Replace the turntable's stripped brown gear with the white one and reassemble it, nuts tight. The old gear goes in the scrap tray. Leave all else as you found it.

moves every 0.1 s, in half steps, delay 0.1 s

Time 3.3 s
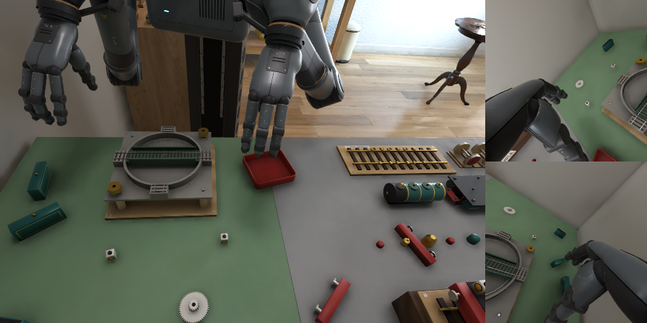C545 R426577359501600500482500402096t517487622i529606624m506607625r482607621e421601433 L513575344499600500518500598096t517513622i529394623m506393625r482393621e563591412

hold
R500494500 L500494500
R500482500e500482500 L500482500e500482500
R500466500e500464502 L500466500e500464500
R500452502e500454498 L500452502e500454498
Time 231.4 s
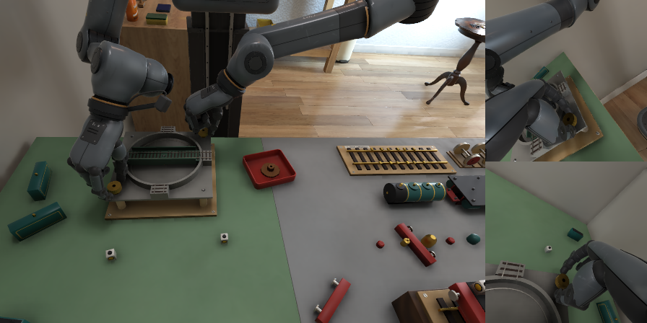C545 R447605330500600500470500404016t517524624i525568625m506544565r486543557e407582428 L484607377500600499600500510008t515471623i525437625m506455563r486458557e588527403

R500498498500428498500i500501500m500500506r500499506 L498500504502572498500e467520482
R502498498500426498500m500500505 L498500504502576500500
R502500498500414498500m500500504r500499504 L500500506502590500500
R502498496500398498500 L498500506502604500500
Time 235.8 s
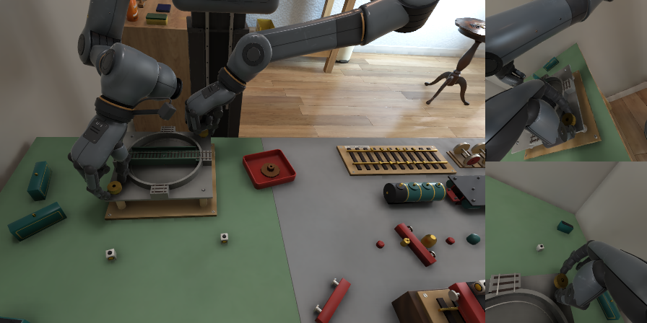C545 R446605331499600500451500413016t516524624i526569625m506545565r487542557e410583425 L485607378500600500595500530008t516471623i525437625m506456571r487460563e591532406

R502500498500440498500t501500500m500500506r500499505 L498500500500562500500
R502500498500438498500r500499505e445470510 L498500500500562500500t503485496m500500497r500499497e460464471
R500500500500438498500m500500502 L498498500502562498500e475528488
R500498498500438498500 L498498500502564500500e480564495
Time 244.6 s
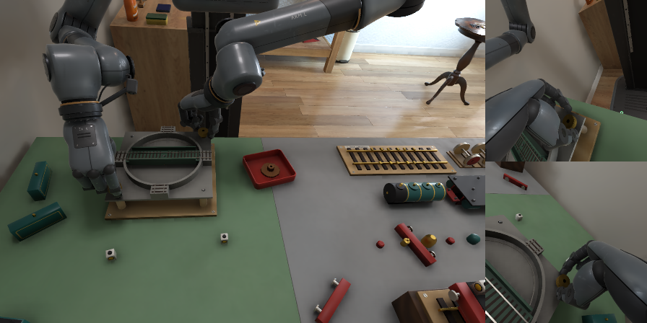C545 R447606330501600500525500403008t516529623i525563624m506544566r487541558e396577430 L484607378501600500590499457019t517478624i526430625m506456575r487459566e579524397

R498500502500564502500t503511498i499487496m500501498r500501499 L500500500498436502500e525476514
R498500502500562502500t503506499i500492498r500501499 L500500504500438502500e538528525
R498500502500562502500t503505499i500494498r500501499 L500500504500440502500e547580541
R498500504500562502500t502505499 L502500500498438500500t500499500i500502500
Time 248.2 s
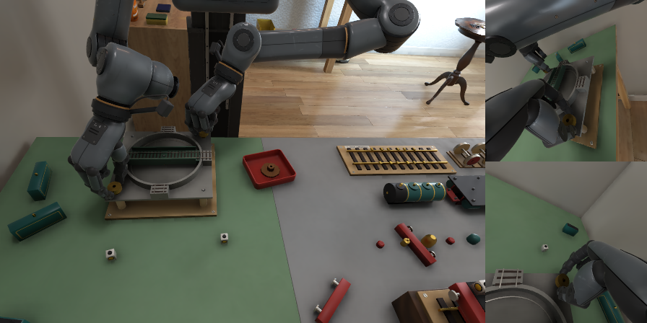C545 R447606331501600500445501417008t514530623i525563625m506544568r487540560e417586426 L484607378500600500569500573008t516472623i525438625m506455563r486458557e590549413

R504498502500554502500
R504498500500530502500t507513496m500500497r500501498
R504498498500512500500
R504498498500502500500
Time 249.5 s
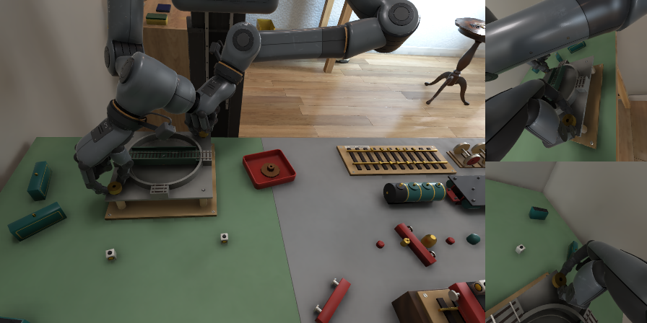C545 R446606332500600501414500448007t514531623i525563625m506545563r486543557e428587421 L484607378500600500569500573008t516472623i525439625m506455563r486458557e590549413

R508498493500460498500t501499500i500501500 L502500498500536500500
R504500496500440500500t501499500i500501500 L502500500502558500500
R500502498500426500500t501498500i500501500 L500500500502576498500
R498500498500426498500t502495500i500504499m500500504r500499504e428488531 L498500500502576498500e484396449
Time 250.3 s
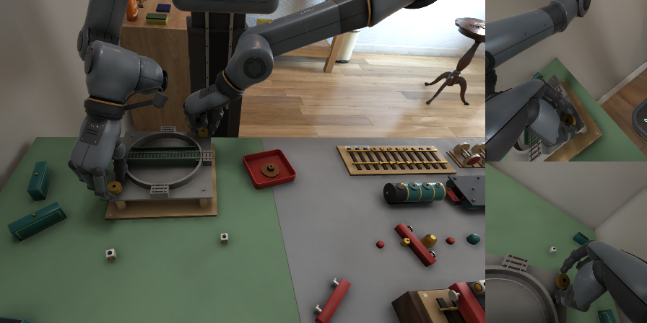C545 R447606330500600501482501402018t516523623i526571624m506544569r487540562e409583429 L484607378500600500600500499008t517472623i525439624m506455563r486458557e586521401

R500498498500436498500m500500504 L496500500502566500500e481546493
R502498496500432498500m500500503 L498500500502570500500e478564496
R502500496500418498500r500500501 L498498502502586500500i499514495
R500500496500402498500 L496498502502602500500
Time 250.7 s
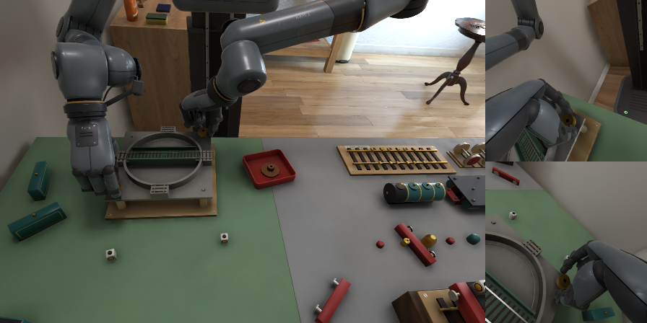C545 R447606330500600500532500405018t517523624i526570625m506544574r487540566e397578430 L484607378501600499587499451008t517472623i525439624m506455563r486458557e580525398

R498498496500394498500 L494500502502612500500e406520469
R498496494500392498500e473444434 L494498502502614500500
R502496496502390498500 L496498502502614500500
R504498500502392498500 L496500504502612500500e403488483
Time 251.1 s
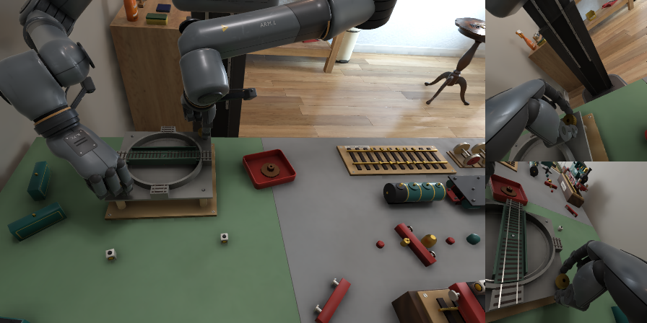C545 R448606329499600500590501456018t517523624i526570625m506544575r487540567e387565420 L484607378500600500525500403009t518472623i525439625m506455563r486458557e563530392

R502498500500402498500 L494498504500602500500
R502498502500414498500 L494498504500588500500e431482493
R502496502502432500500 L494498504500568500500
R502498502502454500500 L494500504500550498500
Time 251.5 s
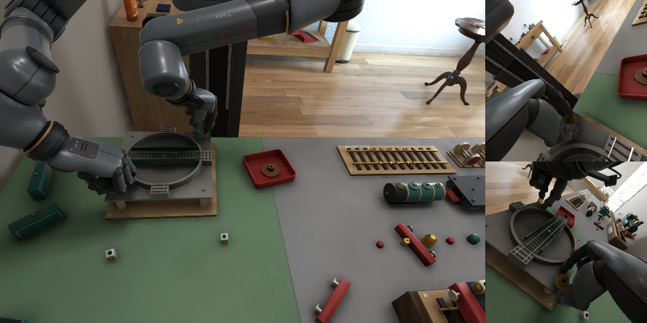C545 R449606330500600500597500525018t517523624i526570625m506544575r487540567e392559404 L484607378500600500457500410009t520472623i525438625m506455563r486458557e546528389

R500500502500476500500 L494500504500528500500t498484496
R498500502
hold
L494500506500502500500t497485495
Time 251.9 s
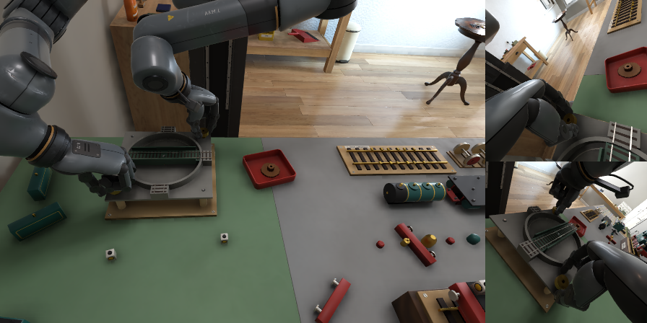C545 R449606330500600500592500540018t517523624i526570625m506544575r487540567e395557399 L485607378500600500443500418009t521472624i525438625m506455563r486458557e543527389

L498500500500500500500
hold
Lt496485496
hold
Rt500502500i500497500 Lt498488497i499514496
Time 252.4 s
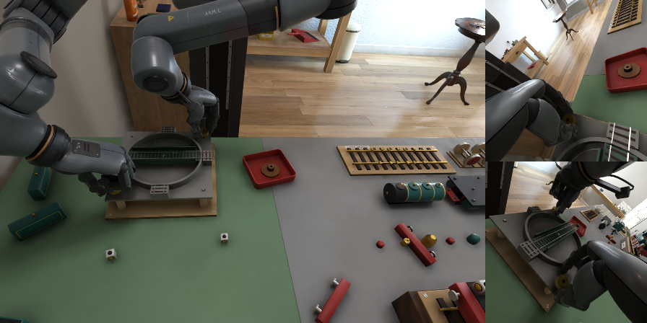C545 R449606330500600500592500539018t517523624i526570625m506544575r487540567e395557399 L485607377500600500443500418008t519471623i525438625m506455563r486458557e543527389

R498500500t500506500i499494500 L494498506t500495499i500506499
Ri499494500 L493498511500504500500t501501500i500499500
Rt500505500i499493500 L491498511t501501500i500499500
Rt500501500i500497500 L492496507t500498499i500501499
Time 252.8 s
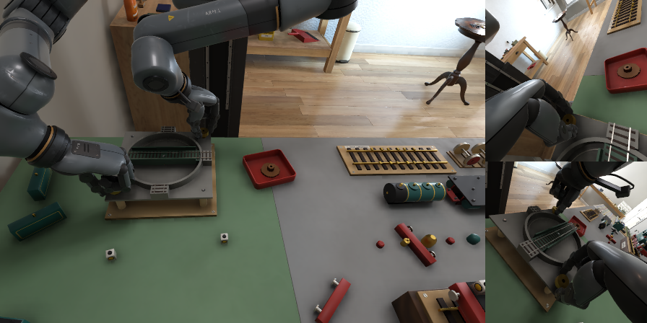C545 R449606330500600500592500539012t517527624i525565625m506544575r487540567e395557399 L485607378500600500443500418010t519472624i525437625m506455563r486458557e543527389

Rt501506498i500493497m500500499r500500499 L496486504t500498499i500501499
Rt502512496i499487495m500500497r500500497 L500476502t500501499i500499499
R500500500500510500500t502516495i499483494 L502462500t499508500i501492500m500501503r500501502
R498498500500524500500m500500497r500500497 L502450500t498514500i501486500m500500506r500501505
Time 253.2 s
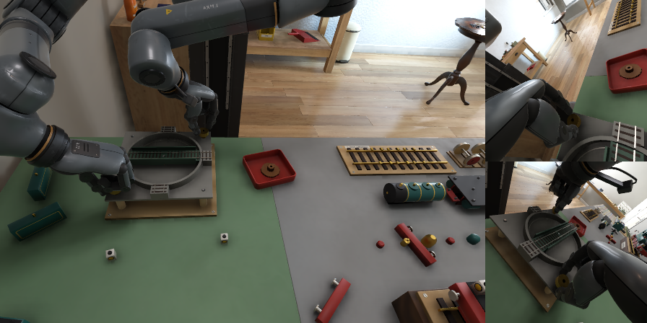C545 R448606330500600500592500539009t516528623i525563625m506544574r487540565e395557399 L484604378500600500442500419010t519472623i525436625m506455563r486458557e543525389

R498498498500542500500i499485495m500500497r500500497 L506450506500492500500t498517500i501483500m500499507r500502506
R498498498500558500500m500500497r500500497 L513458513500482500500t499512500i501487500m500500506r500501506e532476498
R498498496500570502500m500500497r500500497 L523466516500466500500m500500505r500501505e550480500
R498498496500580502500 L532470522500452500500m500501504e564482504
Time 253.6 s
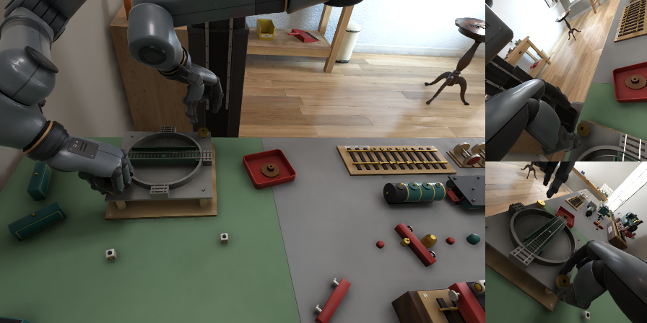C545 R448606330500600500599500511008t514529623i525563625m506544570r487540562e391559405 L485594380500600499447500415035t517489623i527419625m506455570r487460563e548521388

R496498498498578500500t506514497i499484494m500500497r500501497 L538472527502440500500m500501503e583484510
R496498500498570500500 L540470529502432500500e591482518
R498500504500556500500 L538472529500434500500m500500501
R498500506500540500500t508512497m500500497r500501498 L536476528500440500500
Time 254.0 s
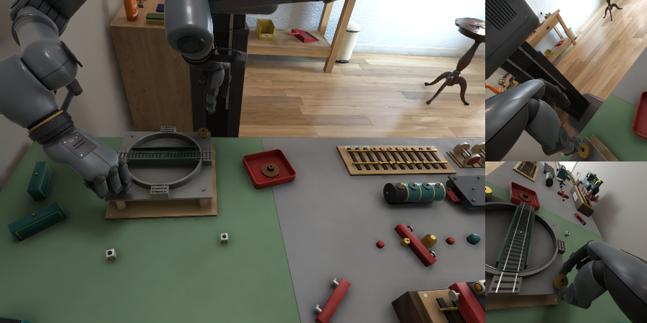C545 R448606329500600500590500457006t513531623i525563625m506544567r487541558e386562417 L493588385500600500487500401039t517491623i527416625m506456574r487460566e565516391

R498498506500522500500 L530482524500454502500
L521486519502468502500
R500500504500502500500t510513496m500501499r500501500 L511492511502484500500
hold
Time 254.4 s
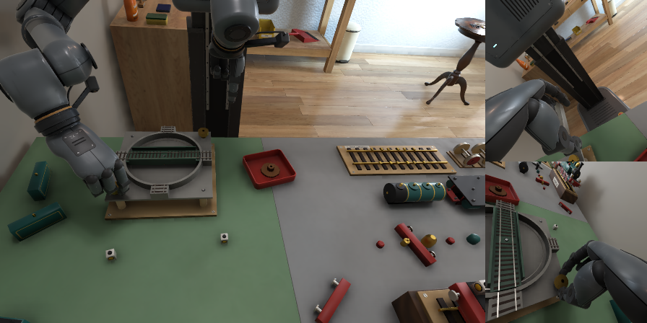C545 R448606329500600501580500440007t513530623i525563625m506544564r487542556e386564421 L499583390500600500523500403039t517491623i527416625m506456575r487460566e580514397

L500500500500500500500
hold
hold
Re517520507
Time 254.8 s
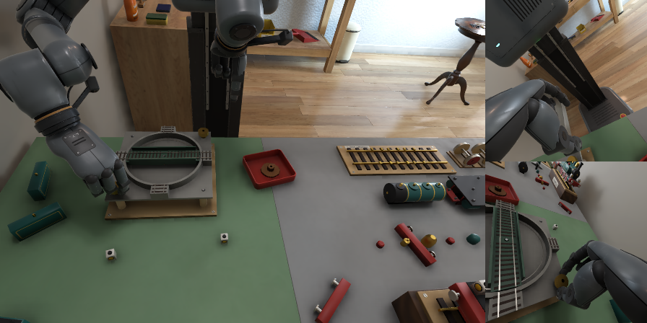C545 R447606329501600500580500440008t515529623i525563625m506545563r486543557e386564421 L499583390500600500525500403039t517491623i527416625m506456575r487460566e581514397

R500500502e537542511
Re549550513
Re553548512
Re555546510
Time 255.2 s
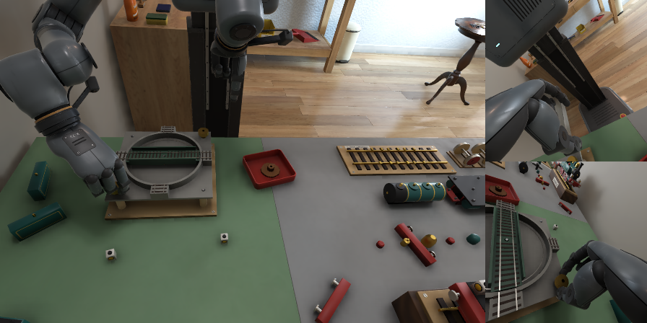C545 R447606329501600500580500440008t515529623i525563625m506545563r486543557e392571423 L499583390500600500525500403039t517491623i527416625m506456575r487460566e581514397

Re557542508
Re542528505
hold
R500500502
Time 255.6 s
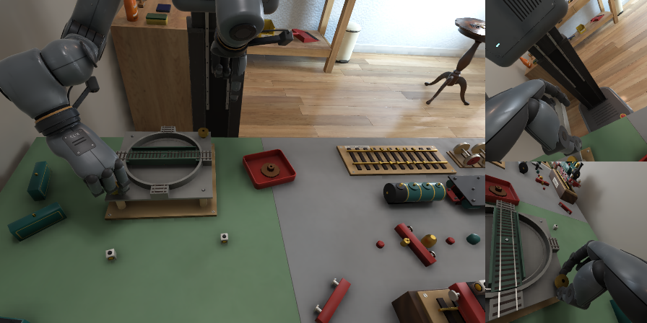C545 R447606329501600501580500440008t515529623i525563625m506545563r486543557e403579424 L500583390500600500525500403039t517491623i527416625m506456575r487460566e581514397

hold
hold
R502500502498500502500t505509498i499489497
Rt502502500i500497500
R502498502t500499500i500501500
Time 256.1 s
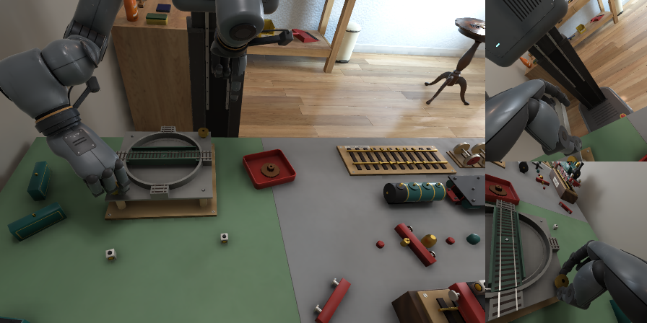C545 R447606329500600500580500440009t515529623i525563625m506545563r486543557e403580424 L500583390500600500525500403039t517491623i527416625m506456575r487460566e581514397

R502496502t500501500
R502486502t501500500
R500474500t501500500i500501500
R500456500t501495500i501506500m500500501r500500501
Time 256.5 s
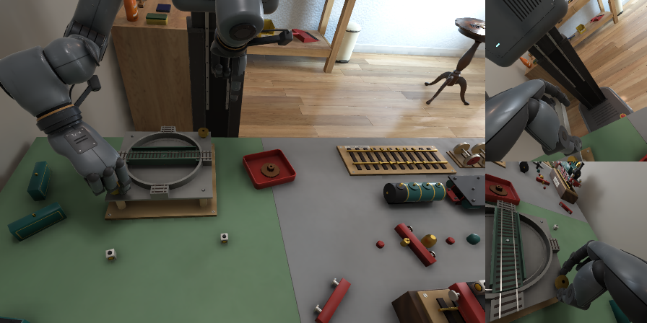C545 R448605330500600500580500440011t514527623i525564625m506545563r486543557e403579424 L499583390500600500525500403039t517491623i527416625m506456575r487460566e581514397

R502446500t501489500i501512500m500499505r500499505
R502448500t501484500i501516500m500500506
R502452502t501486500i501514500m500500506r500499505
R502450504t501491500m500500506r500499505
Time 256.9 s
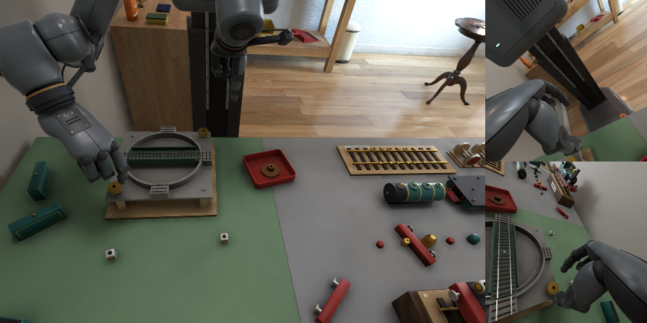C545 R448595330499600500580500440026t516517623i526575625m506544567r487542561e402578421 L500583390500600500525500403039t517491623i527416625m506456575r487460566e581514397

R502444504m500499505
R502454504m500499504r500499503
R502470502m500500502r500499502
R500486502
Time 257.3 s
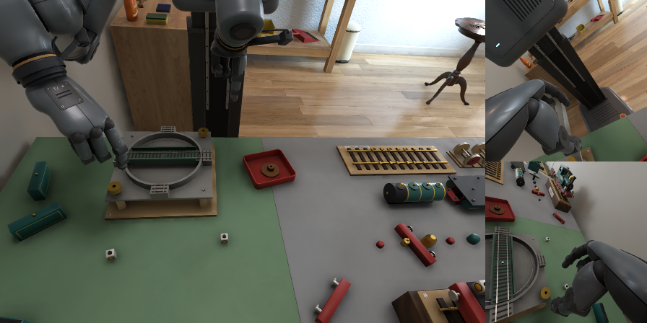C545 R448584330499600499580500440038t517509623i527584625m506544574r487541565e401575418 L500583390500600500525500403039t517491623i527416625m506456575r487460566e581514397

hold
hold
hold
hold
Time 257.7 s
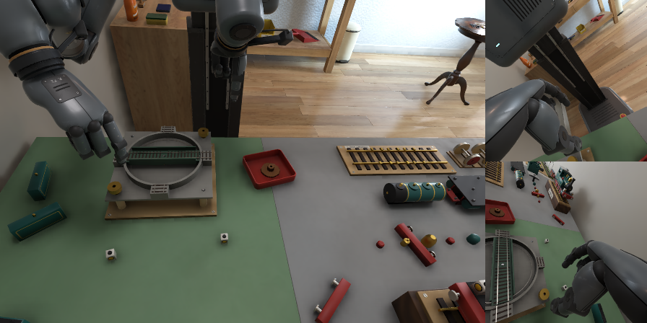C545 R448582331499600500580500440039t517508623i527584625m506544575r487540567e401575417 L499583390500600500525500403039t517491623i527416625m506456575r487460566e581514397

hold
hold
hold
hold
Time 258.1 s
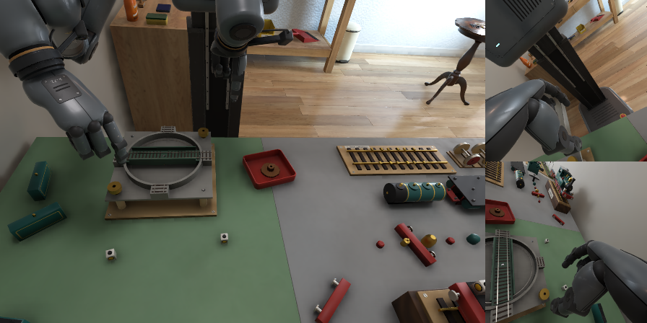C545 R448582331499600500580500440039t517508623i527584625m506544575r487540567e401575417 L500583390500600500525500403039t517491623i527416625m506456575r487460566e581514397

hold
hold
hold
hold
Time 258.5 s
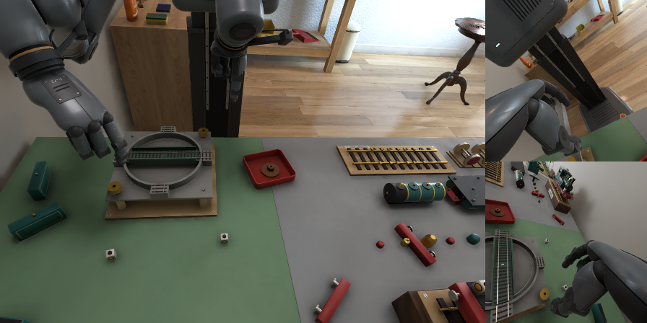C545 R448582331499600500580500440039t517508623i527584625m506544575r487540567e401575417 L500583390500600500525500403039t517491623i527416625m506456575r487460566e581514397

done
